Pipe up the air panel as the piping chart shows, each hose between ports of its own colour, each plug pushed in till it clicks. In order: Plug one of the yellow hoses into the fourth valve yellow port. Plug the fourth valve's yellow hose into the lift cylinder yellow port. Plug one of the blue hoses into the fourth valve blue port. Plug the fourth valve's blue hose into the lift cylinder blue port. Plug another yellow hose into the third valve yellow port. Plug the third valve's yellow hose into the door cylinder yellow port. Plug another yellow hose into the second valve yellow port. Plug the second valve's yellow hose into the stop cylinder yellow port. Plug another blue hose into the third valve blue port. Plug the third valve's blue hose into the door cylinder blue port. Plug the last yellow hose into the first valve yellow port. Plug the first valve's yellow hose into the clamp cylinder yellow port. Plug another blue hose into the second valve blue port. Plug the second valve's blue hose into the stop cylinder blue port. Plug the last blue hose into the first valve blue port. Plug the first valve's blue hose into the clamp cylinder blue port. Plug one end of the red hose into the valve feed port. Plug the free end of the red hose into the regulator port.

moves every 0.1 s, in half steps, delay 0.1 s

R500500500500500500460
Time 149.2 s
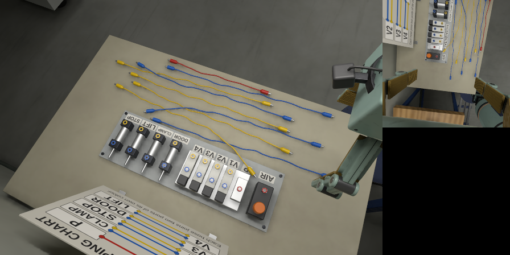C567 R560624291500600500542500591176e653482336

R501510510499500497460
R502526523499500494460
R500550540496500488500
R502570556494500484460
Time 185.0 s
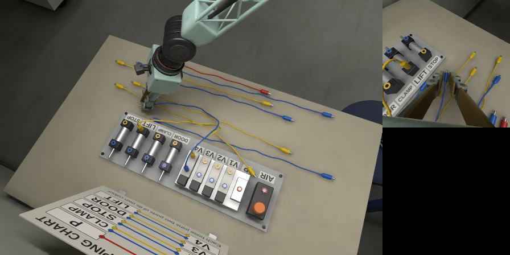C567 R443703358453588495490500599020e577557366

hold
R500502500
hold
hold
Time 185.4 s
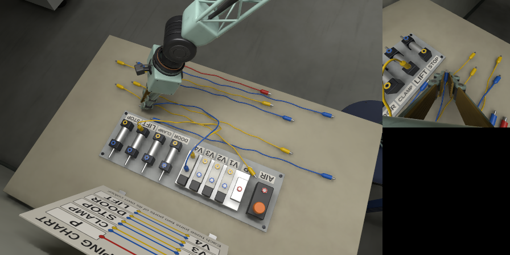C567 R443704358453588495490500599013e577557366

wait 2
R500480500497502498500
R499452497495506497500
R498420492487514494500
R495406485481520493500
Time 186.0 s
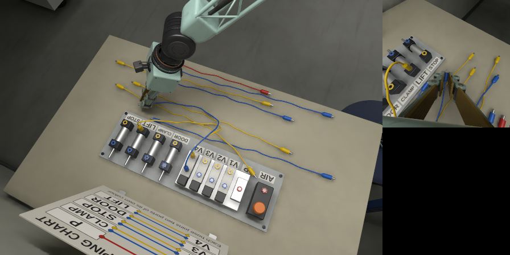C567 R443697358454588494493503600013e579552366

R496408481478522490500
R495418478473524490500
R495432475472524489500
R493438474470524490500
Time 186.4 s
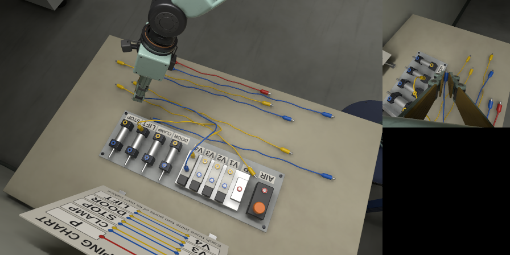C567 R443680354457590489509517598013e582547367

R492440471470524490500
R492442468470524490500
R493446467469522489500
R491452466469522489500
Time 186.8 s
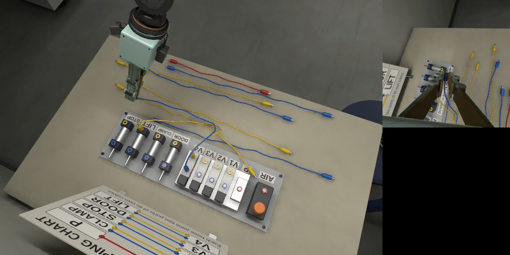C567 R442666347461589477531536588013e583545369

R492454464469522489500
R492458461470522488500
R493460460470522488500
R493464460467522488500
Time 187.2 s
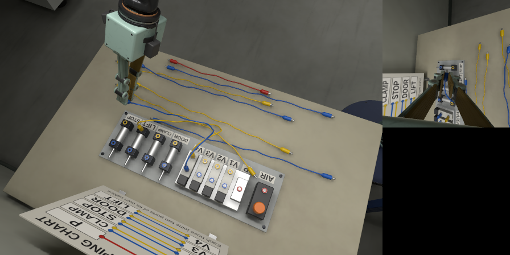C567 R440657339464587466549549572013e582546370

R493470460467522488500
R492476461468520487500
R493484462469520485500
R494490465469520485500
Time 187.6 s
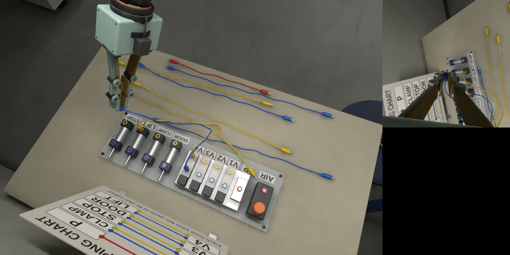C567 R439651330466582454565556551013e581549371

R495496468469520485500
R495500471469520485500
R496506473470520483500
R496512476471520482500
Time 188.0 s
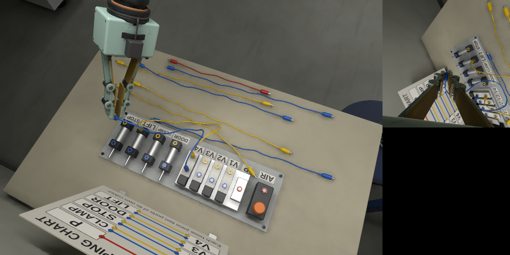C567 R438650324467576444577556531013e579552372

R494520480471520482500
R496522483471520482500
R498526489473520483500
R499532490471520482500
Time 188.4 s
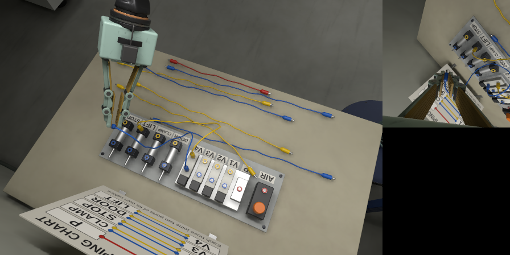C567 R437653320468569435587548508013e577558373

R498536492473520480500
R499540494474518478500
R499544494474518478500
R499546494473518480500
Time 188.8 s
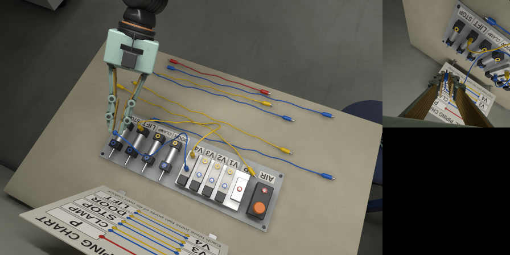C567 R437662318468560426594531484012e573567377

R500556496473518480500
R501564498475518479500
R500578500478518479500
R499586502481516481500
